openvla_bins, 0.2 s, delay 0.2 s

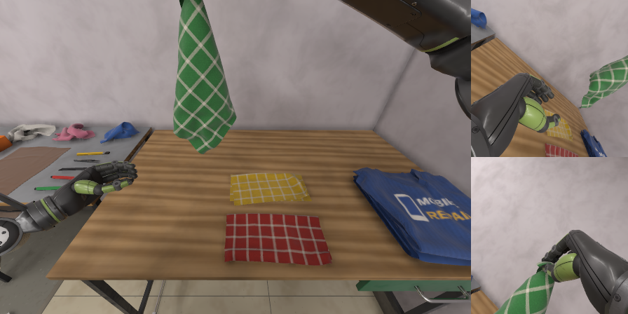R -91 -302 311, -41 3 91, -28 -96 -9, 0, tips 13 38 124, 21 50 126, 5 50 125, -12 47 122, -27 49 109. L -262 44 439, 97 -14 22, 26 58 -77, 34, tips 15 -22 124, 21 -71 126, 4 -71 125, -13 -72 122, -28 -74 109. Base. Head 0 36. Camera 1296, 0 -80 -60

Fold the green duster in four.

128 128 128 128 128 128 0 128 128 128 128 128 128 128 128 128 128 128 128 128 128 128 128 128 128 128 128 128 90 128 128 128 128 128 128 128 128 128 128 128 128 128 128 128 128 128 128 128 128
